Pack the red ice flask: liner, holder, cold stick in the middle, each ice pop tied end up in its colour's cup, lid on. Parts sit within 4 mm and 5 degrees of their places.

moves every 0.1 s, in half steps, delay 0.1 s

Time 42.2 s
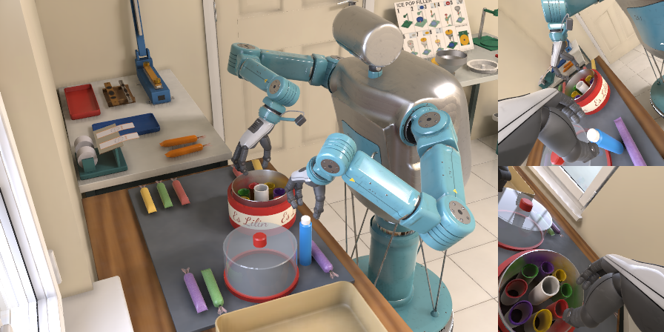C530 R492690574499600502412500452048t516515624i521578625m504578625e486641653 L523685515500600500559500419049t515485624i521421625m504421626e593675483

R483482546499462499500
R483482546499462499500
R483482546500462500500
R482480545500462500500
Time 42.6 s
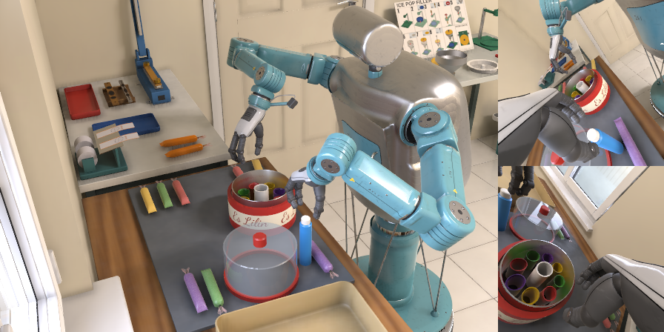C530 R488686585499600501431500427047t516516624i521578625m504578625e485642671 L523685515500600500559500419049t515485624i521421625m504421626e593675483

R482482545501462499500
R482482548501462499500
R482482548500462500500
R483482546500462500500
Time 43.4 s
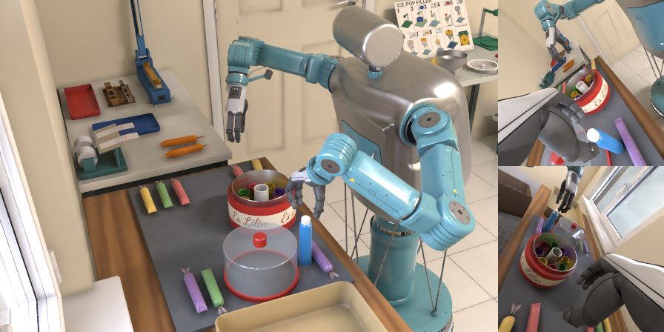C530 R481678604499600500479500402047t516516624i521578625m504578625e490649696 L523685515500600500559500419049t515485624i521421625m504421626e593675483

R494496511500490500500
R498500504
hold
hold
L501512501
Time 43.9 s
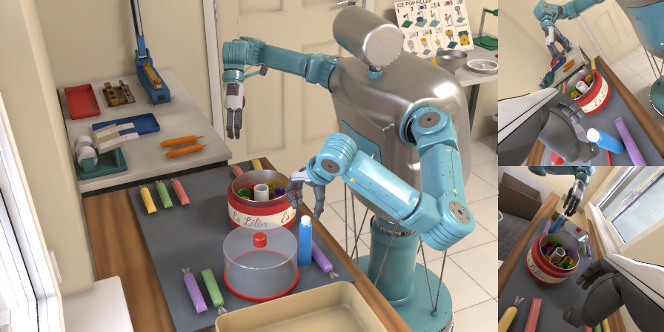C530 R480677606499600499486499401047t516516624i521578625m504578625e491650698 L523685515500600500559500419049t515485624i521421625m504421626e593675483

L501526501
L503546500
L503558500
L500550500
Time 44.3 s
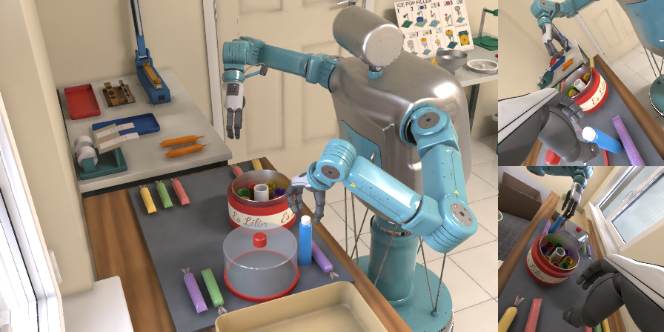C530 R480677606499600500485499401047t516516624i521578625m504578625e491650698 L523688515500600500559500419049t515485624i521421625m504421626e595677483

L500532500
L500516500
hold
L500500500
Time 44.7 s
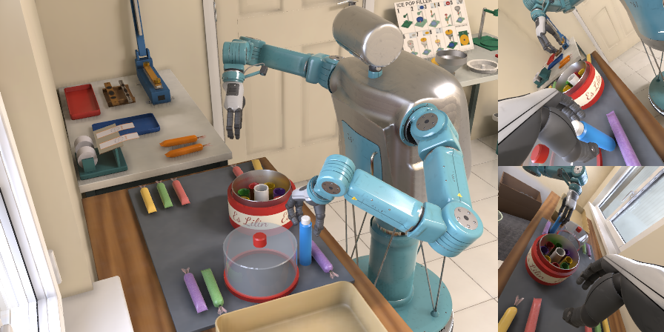C530 R480677606499600500485499401047t516516624i521578625m504578625e491650698 L524698515500600500559500419049t515485624i521421625m504421626e598680483

hold
hold
Lt500494500i500505500m500506500
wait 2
Lt500496500i500504500m500506500
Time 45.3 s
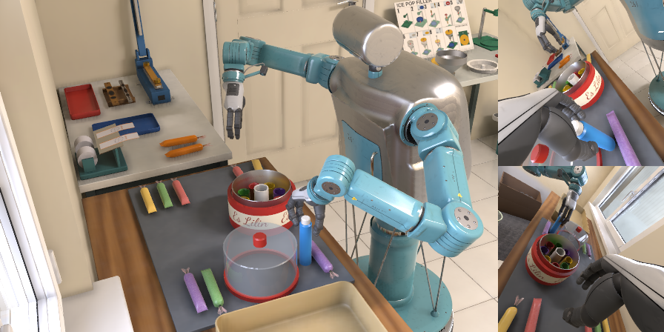C530 R480677606499600500485499401047t516516624i521578625m504578625e491650698 L524698515500600500559500419042t515482624i521424625m504425626e598680483

Lt500497500i500504500m500506500
Lt500497500i500504500m500506500
Lt500497500i500504500m500506499
Lt500496500i500504500m500506499
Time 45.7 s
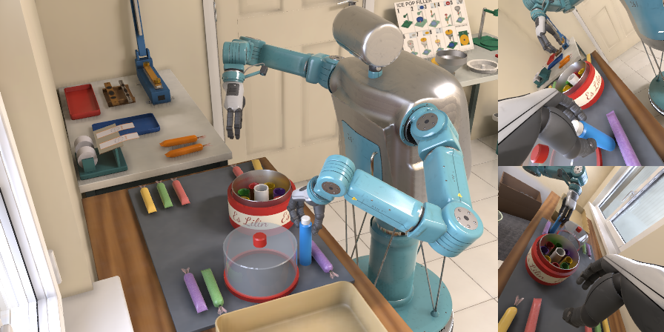C530 R480677606499600500485499401047t516516624i521578625m504578625e491650698 L524698515500600500559500419032t515478624i521429625m504432626e598680483

Lt500496500i500504500m500505500
Lt500501500i500504500m500499500
Li500504500m500499500
Li500504500
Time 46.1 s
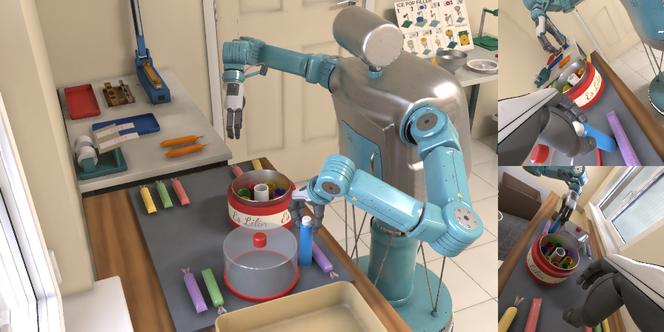C530 R480677606499600500485499401047t516516624i521578625m504578625e491650698 L524697515500600500559500419026t516476624i521434625m504435626e598680483

Li500504500
Li500504500
Lt500499500i500501500
Lt500492499i500503499m500503499
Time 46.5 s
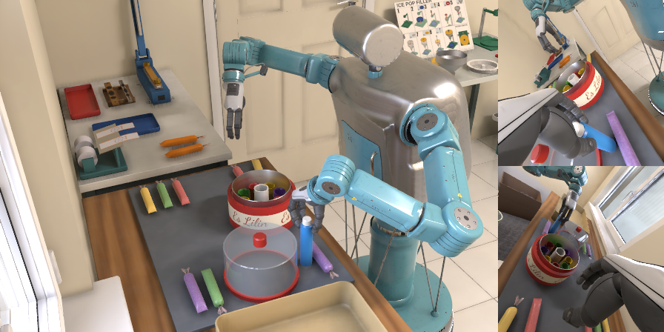C530 R480677606499600500485499401047t516516624i521578625m504578625e491650698 L524697515500600500559500419027t515478624i521438625m504434625e598680483

Lt501487498i500505498m500504499
Li500506498
L500490500t501488497i499507497m500504498
L500474500t501487496i499508497m501506498
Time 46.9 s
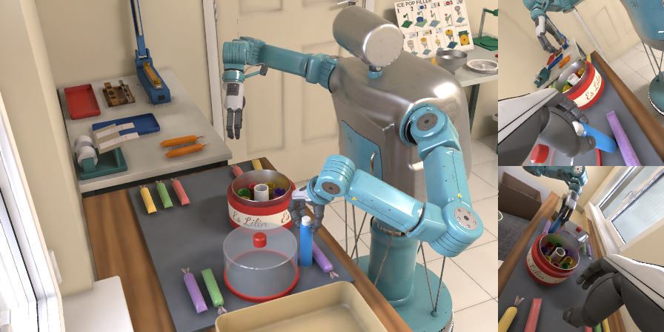C530 R480677606499600500485499401047t516516624i521578625m504578625e491650698 L524698515500600500559500419022t516474624i521438625m504435625e598680483

L493456513t501486496i499509497
L480442538t501484496i500510497m501507498
L469436557t501482495i500512496m500508497
L461436570t501480494i499513496m500509497
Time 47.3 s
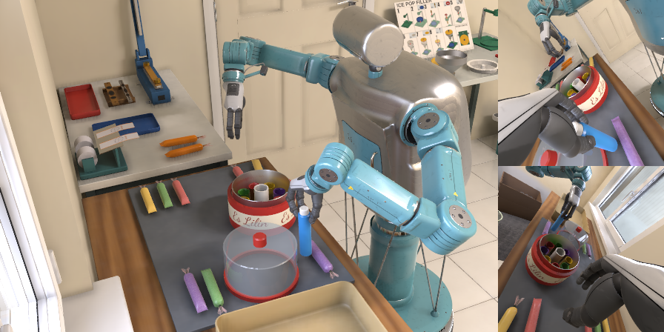C530 R480677606499600500485499401047t516516624i521578625m504578625e491650698 L522689518500600500559500419022t516474624i521439625m504435625e592677483

L460436574t501478493i499513495
L459436577
L461438575
L461438575e425454535
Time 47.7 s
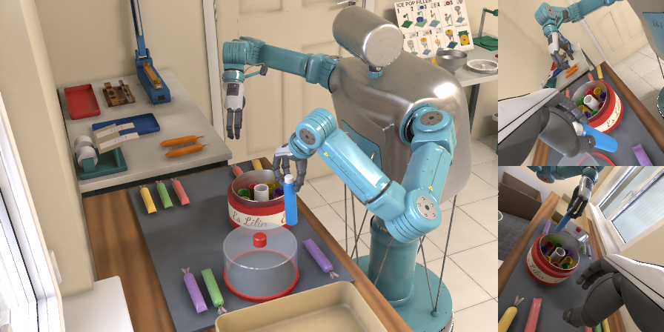C530 R480677606499600500485500401047t516516624i521578625m504578625e491650698 L515678532501600500559499419021t515474624i521440625m504436625e575672488

Re501492501 L461440575e434452538
L459442577
L459462577
L458496575
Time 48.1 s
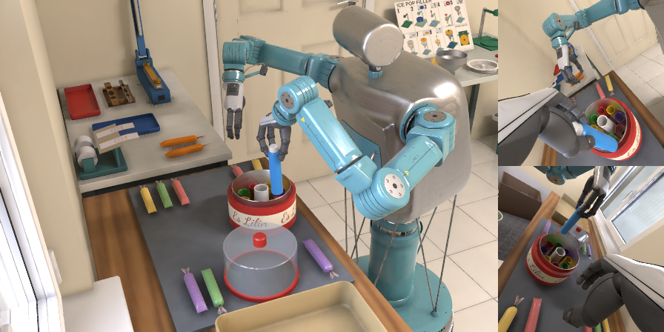C530 R480677606499600500485500401047t516516624i521578625m504578625e491649698 L505663549501600500559499419020t515473624i522440624m504436625e559662497

L464520564
L474526549m501510496
L485520528
L494508511
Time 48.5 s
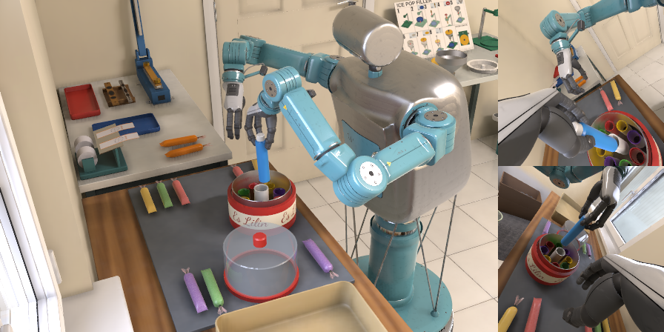C530 R480677606499600500485500401047t516516624i521578625m504578625e491649698 L498665563501600500559499419020t515473624i522440624m504436625e551661505

hold
hold
hold
L500510503497500506500
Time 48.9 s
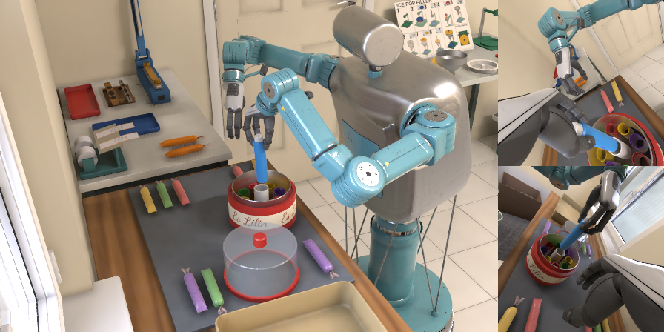C530 R480677606499600500485499401047t516516624i521578625m504578625e491649698 L497666564500600500559500419020t515473624i522440624m504436625e550662505

L500520506495500510500
L501530504
L501534501
L500544500
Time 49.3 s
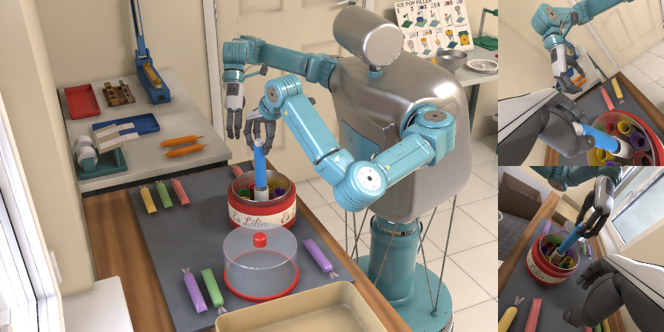C530 R480677606499600500485499401047t516516624i521578625m504578625e491649698 L497670565496600498559501419020t515473624i522440624m504436625e551664504

L500552500
L500560500
L500564500
L500562500
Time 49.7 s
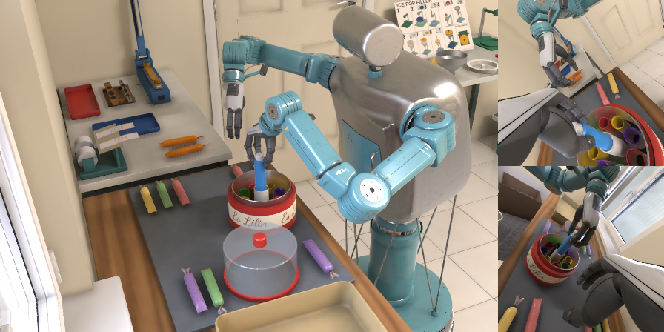C530 R480677606499600500485499401047t516516624i521578625m504578625e491649699 L497682565496600498559501419020t515473624i522440624m504436625e553671503

L500554500
L501536499
L500520500
hold
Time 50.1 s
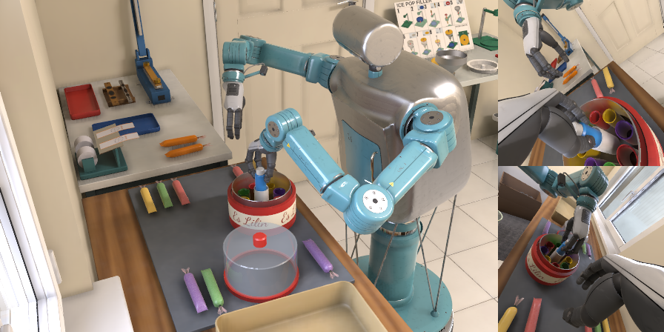C530 R480677606499600500485499401047t516516624i521578625m504578625e491649699 L497692565496600498559501419020t515473624i522440624m504436625e556678502

hold
hold
Rt500499500i500502500 Lt503478493i498512496
Rt499493501i498509502m500489495
Rt499483501i496518501m501474480
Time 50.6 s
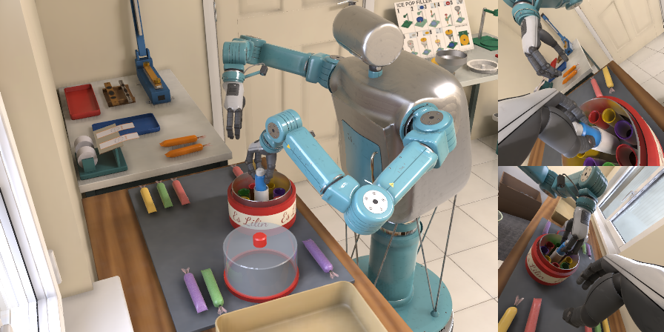C530 R480677606499600500485499401048t516515624i521579625m504578625e491649698 L497693565496600498559501419020t516473624i521440625m504436625e556679502

Rt500476499i495520499m502468461
Rt501479498i496519497m502477456
hold
Rm501499487
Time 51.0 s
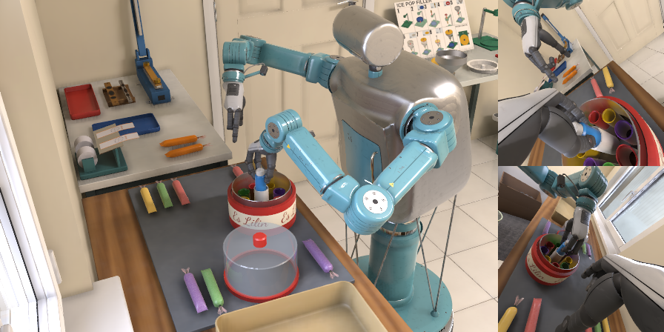C530 R480677606499600500485499401068t515491624i516603625m506544583e491649698 L497693565496600498559501419021t516473624i521440625m504436625e556679502

Rt500498499m500499495
Lt501479493m501510495
R492504500500502500500t499509501i499495501 Lt500489497i500506498m501505498
R479510498500508497500t499515501i499490501 Lt500499500i500501500m500500501
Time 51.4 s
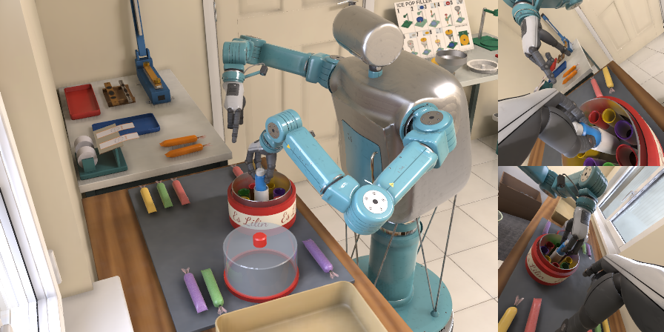C530 R480677606499600500485499401071t516488623i516605624m506543575e491649698 L497693565496600498559501419021t516473624i521440625m504436625e556679502

R456522494499518496500t500517501i500488501 Lt500501500i500499500m500499500
R434534491497528497500t500513500i500490500 L500498500t500501500i500498500m500498500
R417542490496536496500t500513500i500490499 L500492500t500501500i500497500m500498500
R411542490496538496500t500514500i500488500 L500482500t500502500i500497500m500497500
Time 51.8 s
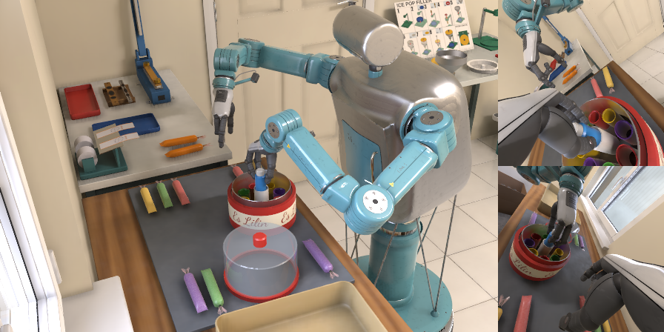C530 R470683604502600498471499404046t515506624i515591625m506543574e490651697 L497692565496600498559501419025t516476624i521438625m504434626e556679502

R410542492496538496500t500508500i500488500 L501464499t500508500i500489500m500491499
R410544489496538496500t500505500i500489500e488510473 L500442497t500507500m500493499
R410544489496538496500t500502500i500495500 L501444477500502500500t499504500
R410542489496538496500i500496500 L502470441500506500500t499500500
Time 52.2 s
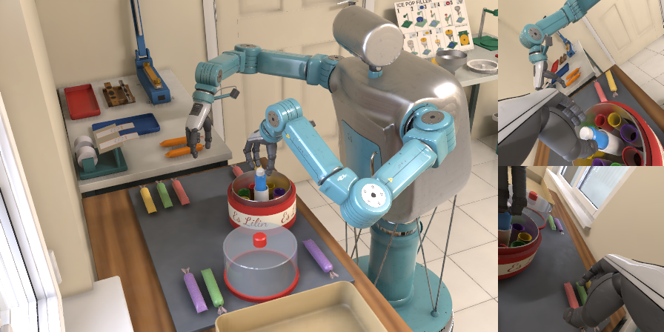C530 R451692602505600495446498416029t515516624i515577625m506543574e488654693 L497683565496600498559501419040t516482624i521428625m504426625e555674502

R410544489496538496500t500502500 L504498411501510499500i500499500
R410544489496538498500t501505499i501492499 L504512400502510496500
R411544490497538497500t500501500i500499500 L505520397502510496500
R411542490496538496500t500506499i500493499 L505522397500512497500
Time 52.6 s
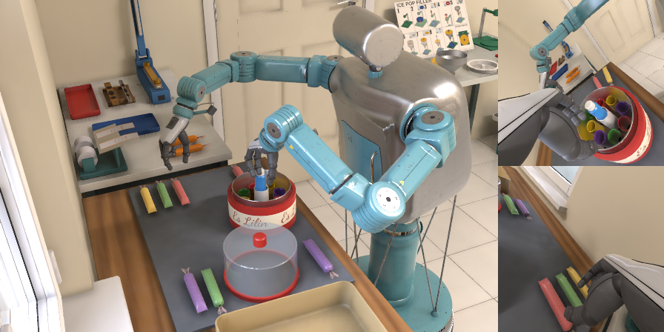C530 R432701600507599490425499434023t515520624i516572625m506543574e485658684 L498683546497600499554501416040t515481624i521426625m504426625e560673497

R410544489496538496500t499499501i499503501e491514432 L505522397500512497500e535498476
R410542489494536497500e492512422 L504520400500510497500
R425536491496532498500t500497501 L504516414500508497500
R445526494499524499500i500501500 L503512439499506499500
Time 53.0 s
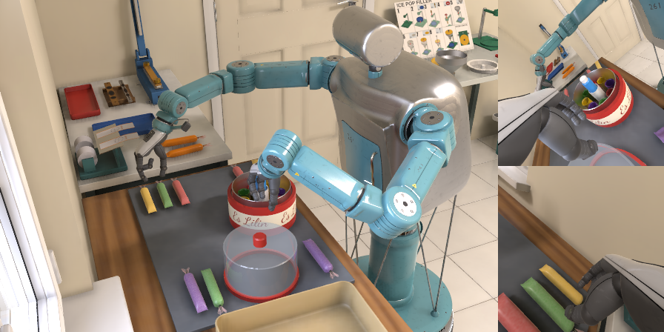C530 R414710598508599485410500456024t515520625i515574626m506543574e483661669 L499687525499600500547501412040t515481624i521426625m504426625e568674492

R466514496500514500500 L502508465499504499500
R486506497499506501500
R496502498499502501500
hold
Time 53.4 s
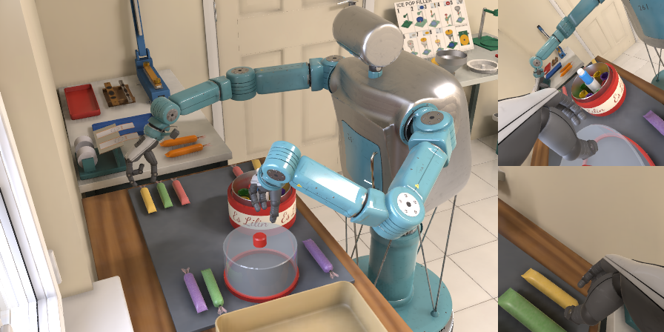C530 R408712597507598484407501464024t515519625i515574626m506543574e483663660 L500689519500600500544500410040t515481624i521426625m504426625e569673491

hold
hold
hold
R500522500t500504499i500497499
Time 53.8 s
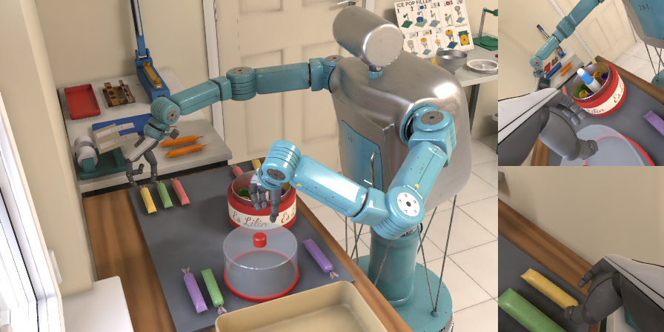C530 R408712597507598484407500464024t515519625i515574626m506543574e483663660 L500689519500600500545500410040t515481624i521426625m504426625e569673491

R500544500t501512498i501489498m500501498
R500550500t500504499i500497499m500501500
R500540500t501511498i501489498m500500499
R501522499t499497501i499503501m500500501
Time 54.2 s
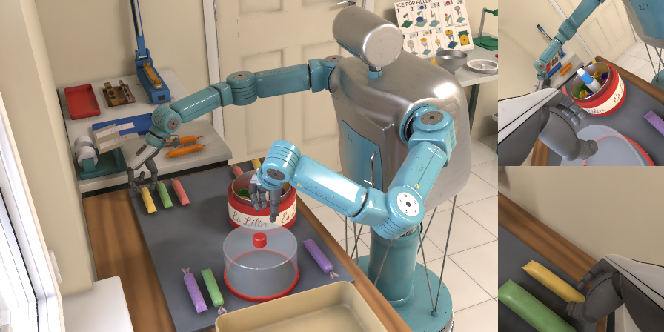C530 R408720597507598484407501464015t516526623i516568624m506544573e484667659 L499689519500600500545500410040t515481624i521426625m504426625e569673491

Rm500500501
Rt499494501i499505501
hold
Rt500499500
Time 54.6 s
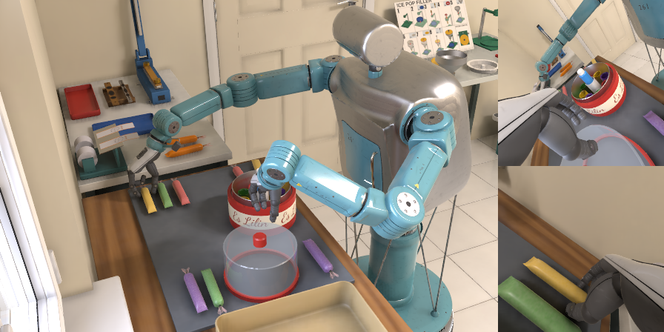C530 R408722597507598484407500464017t515524624i515570625m506544574e484668659 L500689519500600500545500410040t515481624i521426625m504426625e569673491

Rt500505500i500495500
Ri500496500
Ri500495500
Rt500504500i500495500
Rt500504500i500495500
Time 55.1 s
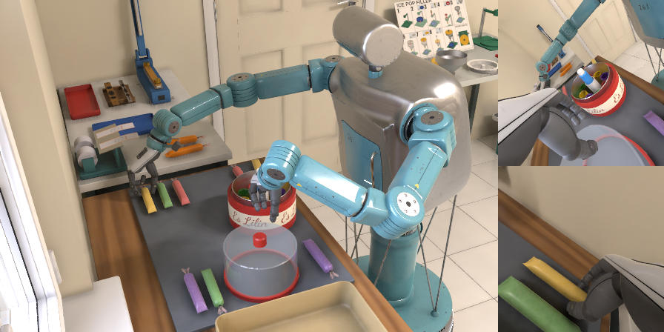C530 R408722597507598484407500464013t515528624i515567625m506544574e484668659 L500689519500600500545500410040t515481624i521426625m504426625e569673491

Rt500501500i500499500
Rt500503499i500497499m500500499
Rm500500497
R499494499t501505499i501495499
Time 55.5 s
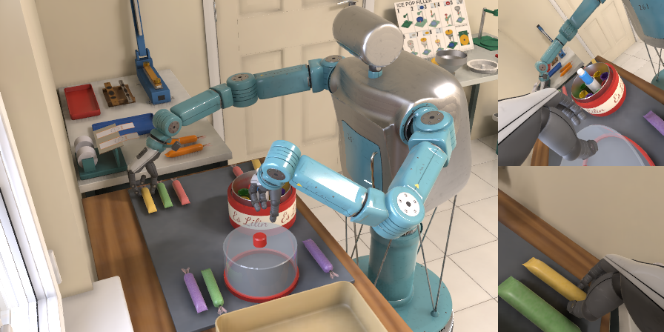C530 R408722597507598484407500464011t515528624i515565626m506544574e484668659 L500689519500600500545500410040t515481624i521426625m504426625e569673491

R500480497m500500497
R503458492m500500497
R505436487t500504499m500500497
R509418478
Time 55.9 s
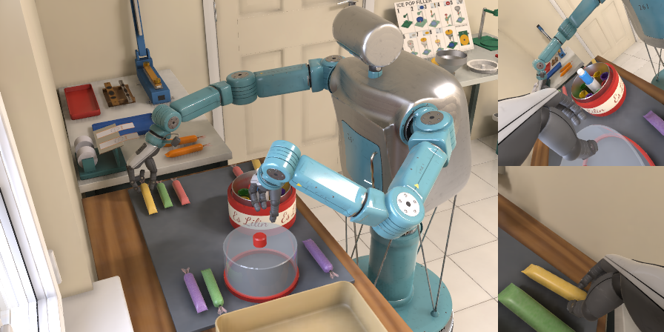C530 R408716596507598484407500464010t515529624i516565626m506544570e484666659 L500689519500600500545500410040t515481624i521426625m504426625e569673491

R515408466501500501500
R527412461503494506500e502450496
R539428463504484510500e500456511
R550446469507476513500
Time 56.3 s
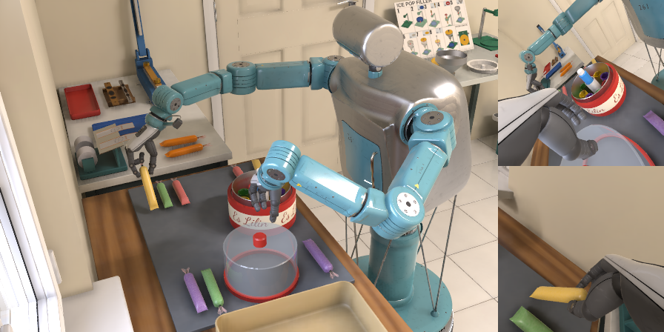C530 R412698589504599485408498461010t515529624i516564626m506544568e483657657 L500689519500600500545500410040t515481624i521426625m504426625e569673491

R559458472508470517500
R563464474509468519500
R564466475511466520500
R564466475511466520500
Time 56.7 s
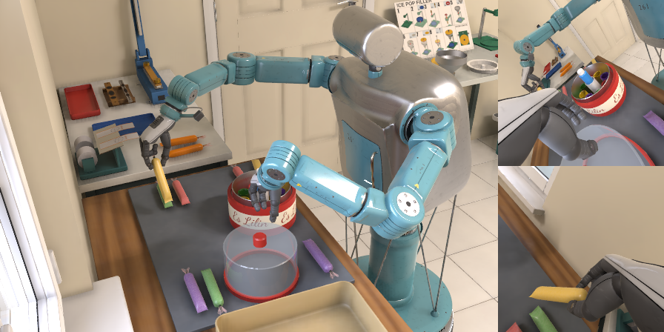C530 R424689583494599491419490442010t515529624i516564626m506544568e483652664 L500689519500600500545500410040t515481624i521426625m504426625e569673491

R563464474509468519500
R563464474509468519500
R564464475509466519500e504476510
R563466476511466520500e505474509
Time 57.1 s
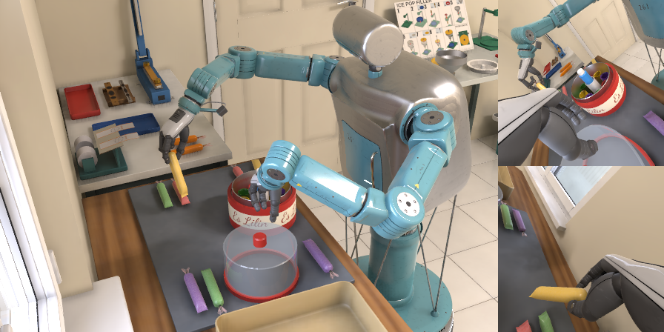C530 R437682578480598496437484424010t515529624i516564626m506544568e484648667 L500689519500600500545500410040t515481624i521426625m504426625e569673491

R563466476511468520500e506474503
R564466475509468519500e506476500
R564466475509466519500
R564466475509466519500 L500500500
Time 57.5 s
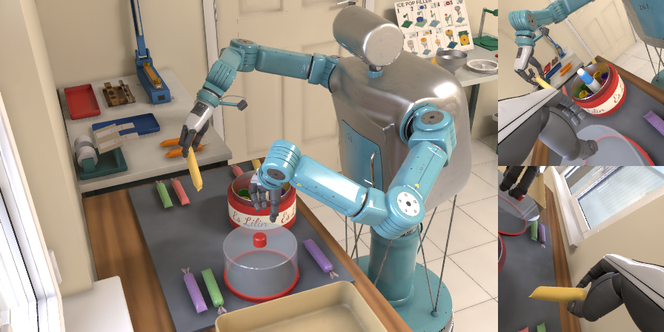C530 R450675573467594496460482410010t515529624i516564626m506544568e485643668 L500689519500600500545500410040t515481624i521426625m504426625e569673491

R564466475509468519500
R563466476511468520500
R563468476511468520500
R564476475511466520500
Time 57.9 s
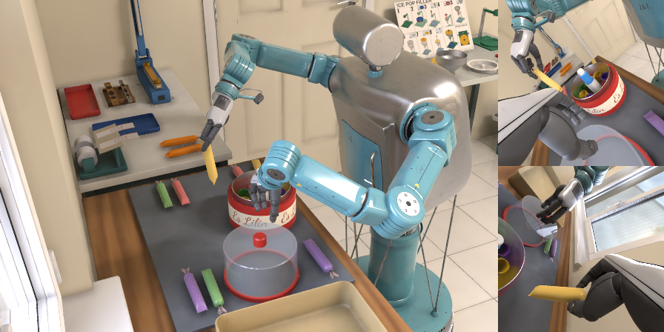C530 R463668568454589494485485402010t515529624i516564626m506544568e486638666 L500689519500600500545500410040t515481624i521426625m504426625e569673491

R567484475509466519500
R567494475509468519500e506482486
R567502475508468520500e508482482
R559506478508472517500
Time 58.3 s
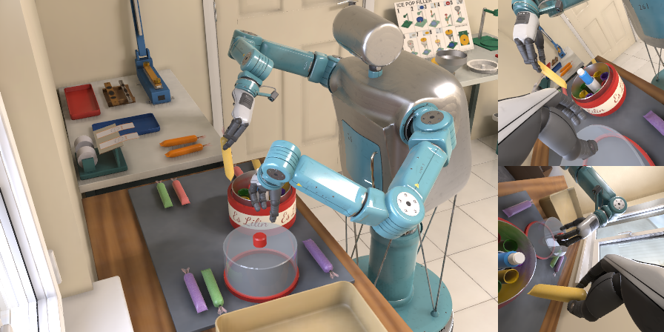C530 R477664562444582488510492401010t515529624i516564626m506544568e487634663 L500689519500600500545500410040t515481624i521426625m504426625e569673491

R544506483507478513500t501504499
R527504491504488507500
R513502496
hold
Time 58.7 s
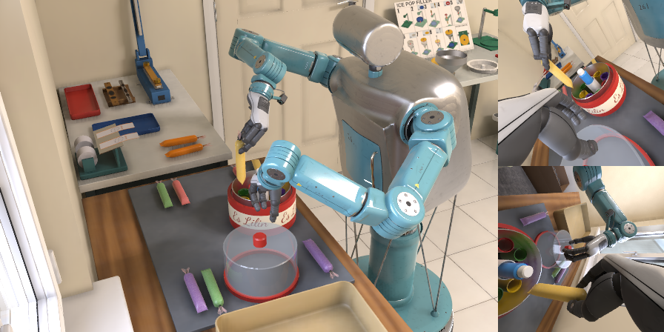C530 R485666559439577483524498403010t516529624i516564626m506544568e488632660 L500689519500600500545500410040t515481624i521426625m504426625e569673491

hold
hold
R499514501
R497532503
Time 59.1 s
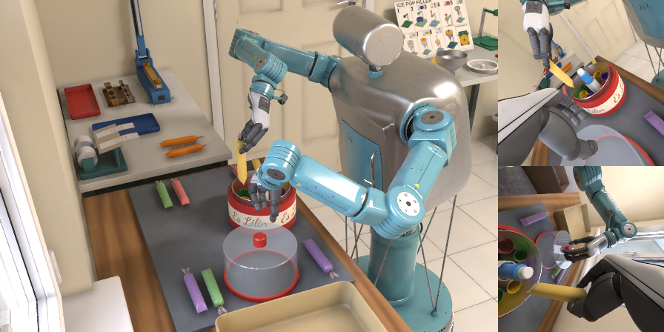C530 R485666559439578483524497403010t516529624i516564626m506544568e488632660 L500689519500600500545500410040t515481624i521426625m504426625e569673491

R497554503
R499564501
R500560500
R501550499
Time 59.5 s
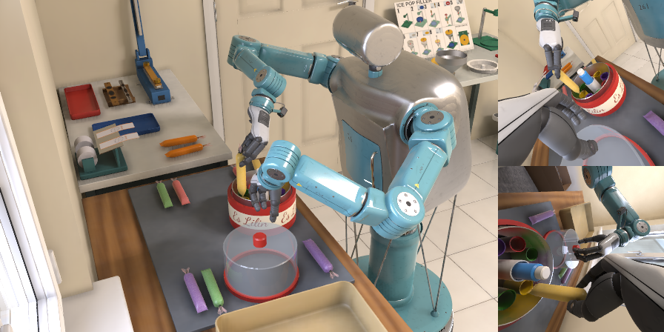C530 R484677559439578483524497403010t516529624i516564626m506544568e487638660 L500689519500600500545500410040t515481624i521426625m504426625e569673491

R500552500e494522497
R500558500
R499552499
R500536500
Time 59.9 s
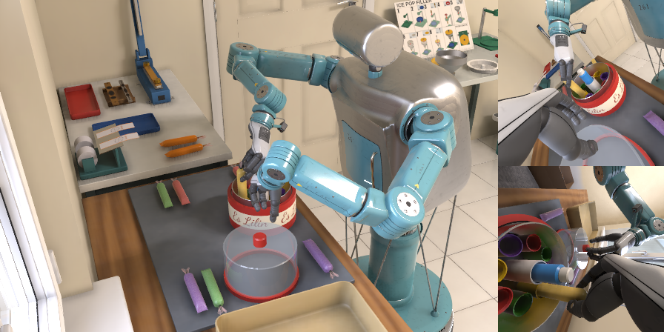C530 R484687559439578483524497403010t516529624i516564626m506544568e485643659 L500689519500600500545500410040t515481624i521426625m504426625e569673491

R500524500
R500514500
R500506500
hold
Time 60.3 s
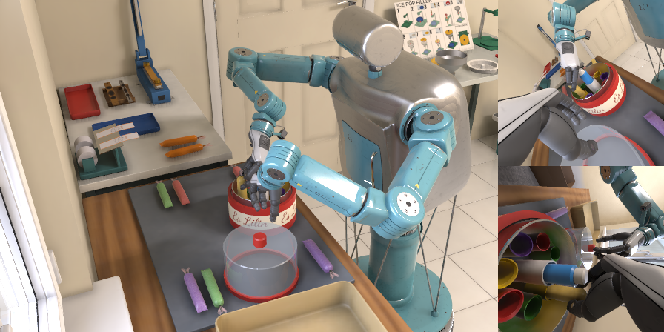C530 R484693559439578483524497403010t516529624i516564626m506544568e484647659 L500689519500600500545500410040t515481624i521426625m504426625e569673491

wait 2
Li500498501
Lt500507502i499490502m500509496
Lt500518501i497480501m501522480
Lt500526500i495476499m502529461
